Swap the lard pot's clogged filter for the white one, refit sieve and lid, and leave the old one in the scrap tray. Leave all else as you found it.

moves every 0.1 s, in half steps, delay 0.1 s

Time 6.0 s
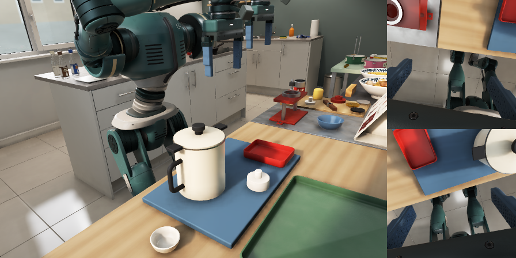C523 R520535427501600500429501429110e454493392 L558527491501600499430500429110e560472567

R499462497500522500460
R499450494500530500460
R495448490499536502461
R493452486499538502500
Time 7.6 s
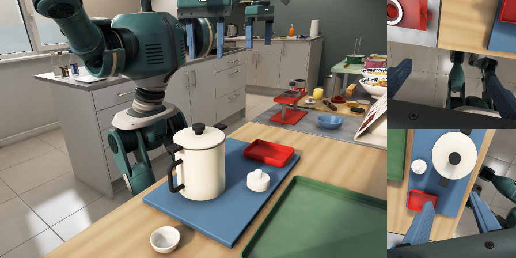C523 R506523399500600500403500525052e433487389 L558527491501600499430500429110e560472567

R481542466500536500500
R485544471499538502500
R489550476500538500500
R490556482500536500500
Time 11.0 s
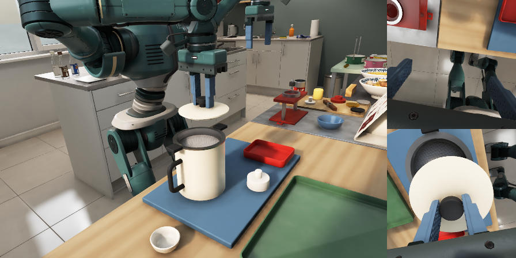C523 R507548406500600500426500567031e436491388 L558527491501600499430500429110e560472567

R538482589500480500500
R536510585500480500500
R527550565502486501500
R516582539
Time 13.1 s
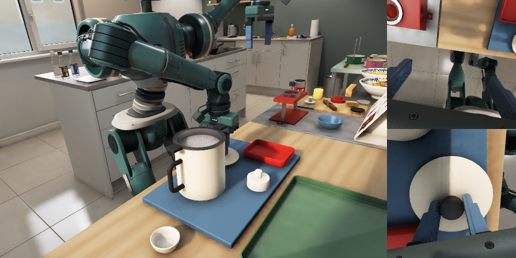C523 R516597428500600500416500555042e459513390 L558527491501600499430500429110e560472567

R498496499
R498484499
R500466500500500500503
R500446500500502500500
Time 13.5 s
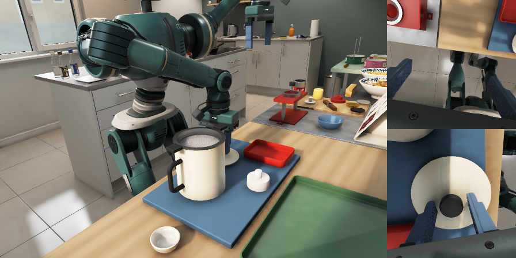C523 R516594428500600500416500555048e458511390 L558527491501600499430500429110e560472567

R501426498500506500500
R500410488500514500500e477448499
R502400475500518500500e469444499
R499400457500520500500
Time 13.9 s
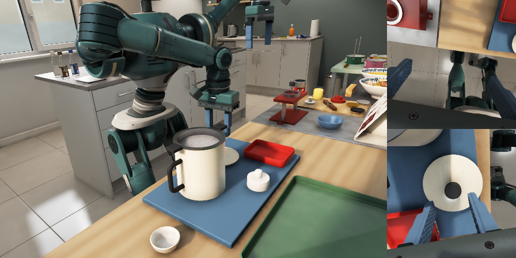C523 R516575425500600500421500562048e453501390 L558527491501600499430500429110e560472567

R500410441500520500500
R500424426499518502500
R499440423499516502500
R501460439500512500500
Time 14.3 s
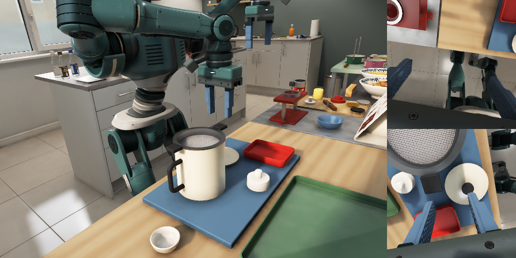C523 R515558411500600500430500572048e445495388 L558527491501600499430500429110e560472567

R500478460500508500500
R499490480
hold
R501500498
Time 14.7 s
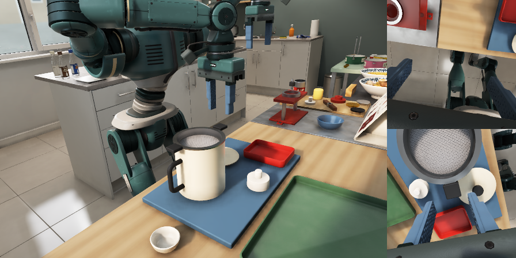C523 R515555406500600500433500574048e443495388 L558527491501600499430500429110e560472567

hold
R500504500500500500496
R499516502
R499532502500498500500
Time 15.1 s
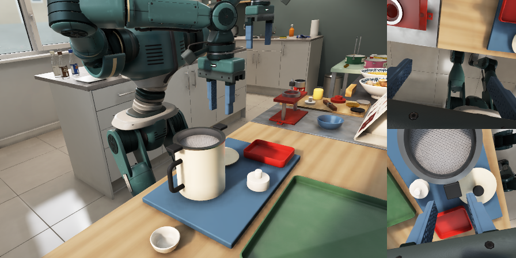C523 R515557406500600500433500574044e443495388 L558527491501600499430500429110e560472567

R499550502500496500500
R498560503500496500500e506522494
R498550503e505516496
R499534502500498500473e504510498
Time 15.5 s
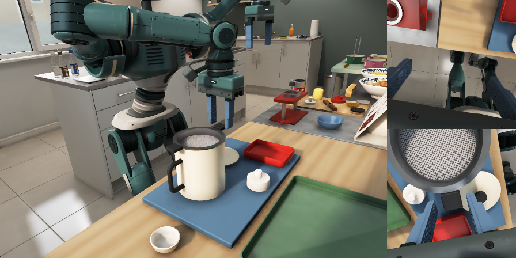C523 R515568406500600500431500573044e444499387 L558527491501600499430500429110e560472567

R500518500
R500508500
R501502498
hold
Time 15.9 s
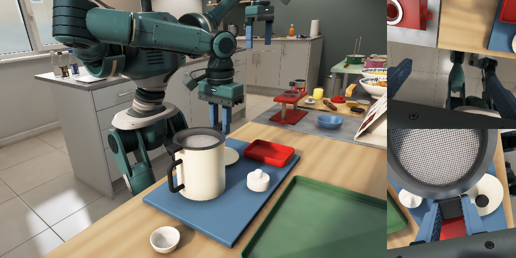C523 R515570406500600500431500572028e444500387 L558527491501600499430500429110e560472567

hold
R500498500
R500484500
R498464499
R495440497500496500500
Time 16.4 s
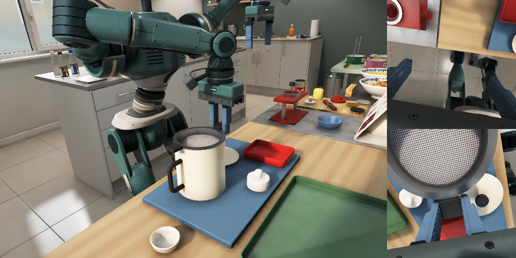C523 R515568406500600500431500572027e444499387 L558527491501600499430500429110e560472567

R485426490500490500500
R456446469500484500500
R426478452500480500500
R411508443500480500500
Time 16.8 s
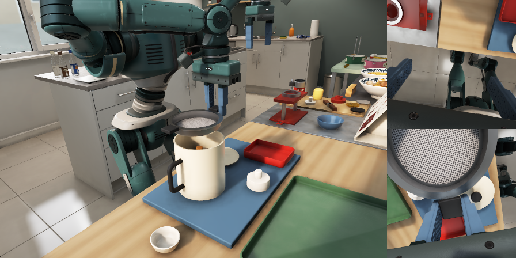C523 R508556402501600500425500566027e432496385 L558527491500600499430500429110e560472567

R409524442499482502500e404522491
R408534443501484503500e407526497
R408534443501484503500e408530503
R409534442499484502500e409534508
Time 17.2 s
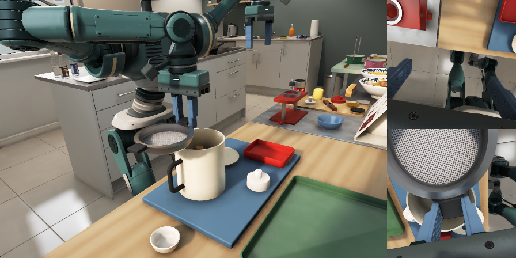C523 R489561389500600500417500555027e411502384 L558527491500600499430500429110e560472567

R409536442500484500500e412534515
R412542444500484500500
R417550447499482502500
R429568455499482502500
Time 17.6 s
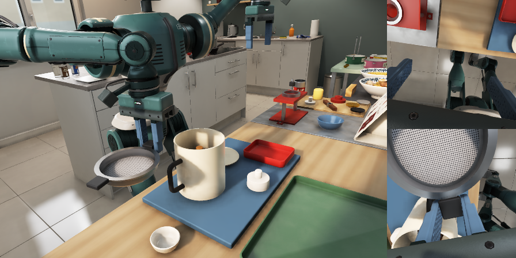C523 R469570377501600500410500544027e393510388 L558527491501600499430500429110e560472567

R443584463500482500500
R463598476500482500500
R480602490499482502500
R492590497e514508493
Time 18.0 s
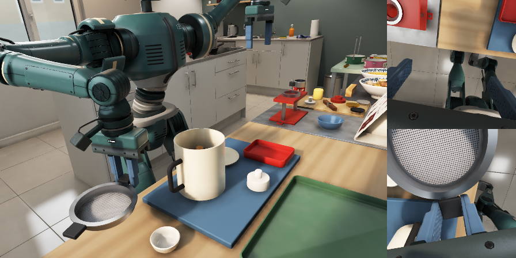C523 R459589370500600501405500532027e389517389 L557527491501600499430500429110e560472567

R498570499498496499500
R501548498
R500532500
R500514500
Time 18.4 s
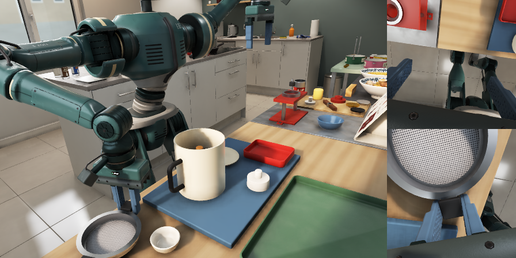C523 R458603369500600500404500528027e392518388 L558527491501600499430500429110e560472567

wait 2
R500498500500500500514
hold
R500496500
R500494500
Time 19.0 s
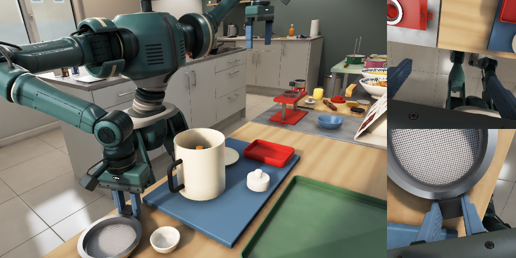C523 R458604369500600500404500529027e392518388 L558527491501600499430500429110e560472567

R500484500
R500472500500500500504
R500452500
R502432501
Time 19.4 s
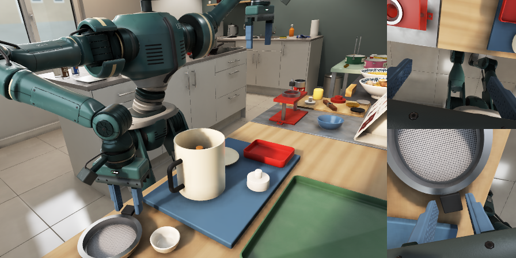C523 R458598369500600500404500528038e390517389 L558527491501600499430500429110e560472567

R504414500
R509404504
R523404512
R541412521e528468490
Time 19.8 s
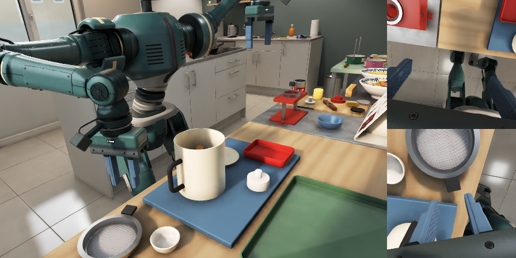C523 R460578371501600500404501528038e388514390 L557527491501600499430500429110e560472567

R560428532
R573444538
R582460543
R587470546
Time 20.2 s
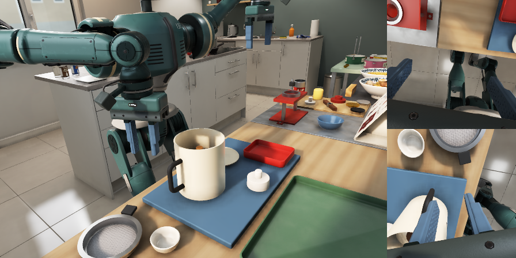C523 R475565379500600500404500528038e401507386 L558527491501600499430500429110e560472567

R588478547
R589480547500500500500e591468492
R584486547e585470497
R576492541
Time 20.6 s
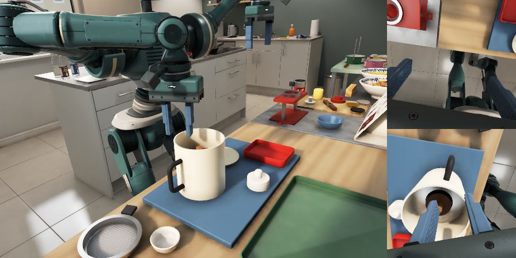C523 R494560389500600500404500528038e420500384 L558527491501600499430500429110e560472567

R548508526
R520522510
R504518500
hold
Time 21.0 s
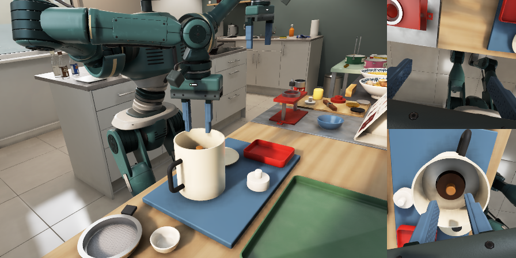C523 R501563392500600500404500528038e427501384 L558527491501600499430500429110e560472567

R500500500
hold
R500502500500500500496
R500514500
R500530500
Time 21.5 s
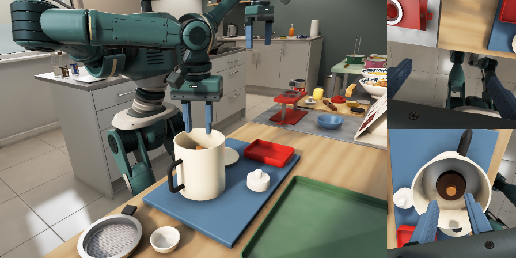C523 R501564392500600500404500528034e427501384 L558527491501600499430500429110e560472567

R500550500
R500560500
R500552500
R500534500500500500475
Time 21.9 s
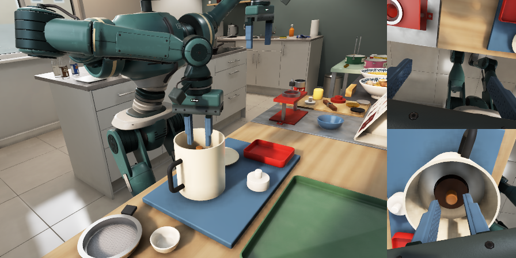C523 R501574392500600500404500528034e428506383 L558527491501600499430500429110e560472567

R500516500
R500508500
hold
hold
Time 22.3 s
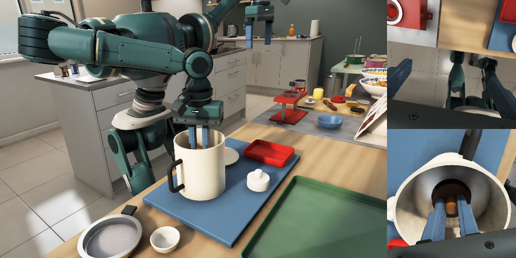C523 R501578392500600500404500528017e428507383 L557527491501600499430500429110e560472567

hold
R500500500
R500486500
R500470500
R500450500e492474505
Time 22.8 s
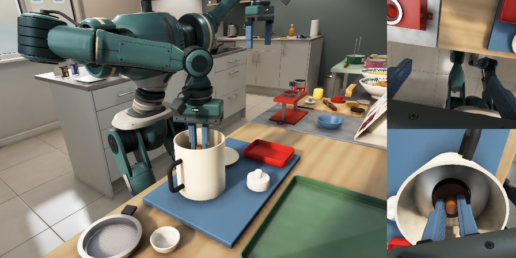C523 R501575392500600500404500529017e428506383 L558527491501600499430500429110e560472567

R500436500e491466506
R501430498
R504430500
R517432511500500500500
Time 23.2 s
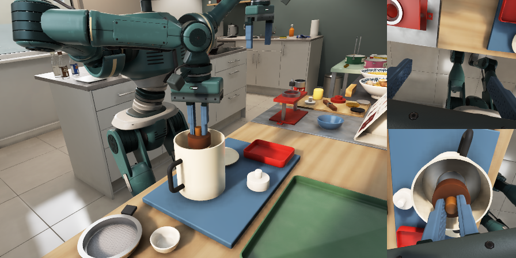C523 R501561392500600500404500528017e427499384 L558527491501600499430500429110e560472567

R535436523
R559468538
R578506552
R590526560e597500522
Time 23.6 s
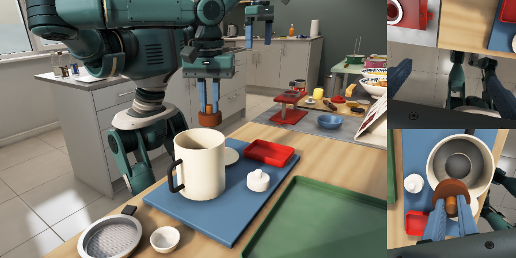C523 R513553400500600500404499528017e439496387 L557527491501600499430500429110e560472567

R591528558e598500529
R588528559
R588528559
R588528559
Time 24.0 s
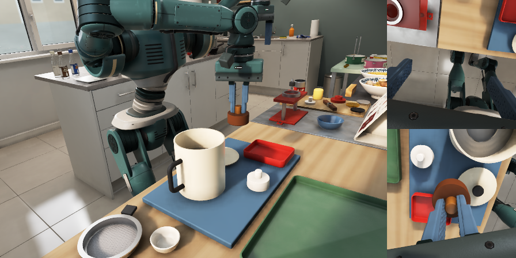C523 R532559413499600500404499528017e460497394 L558527491501600499430500429110e560472567

R586530558
R581542555
R574558547
R556576536
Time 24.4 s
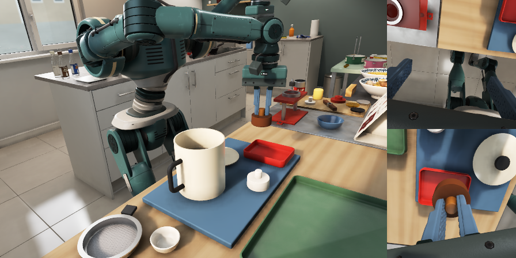C523 R550569425499600501404499528017e478504406 L558527491501600499430500429110e560472567

R535582523
R515568510
R506546502
R501522498
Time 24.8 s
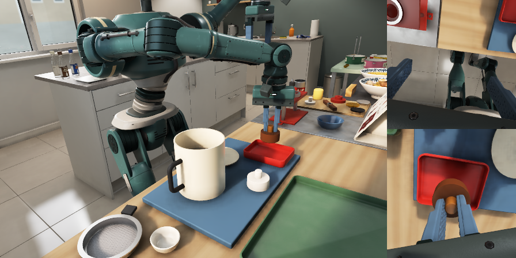C523 R555583428500600501404500529017e483513410 L558527491501600499430500429110e560472567

hold
R498500499
hold
R500502500
R500510500
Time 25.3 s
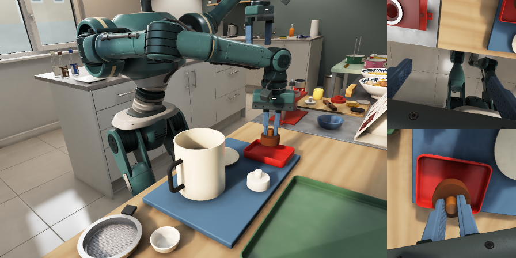C523 R555584428500600500404500529017e483513410 L558527491501600499430500429110e560472567

R500522500
R500536500
R500542500
R499536502
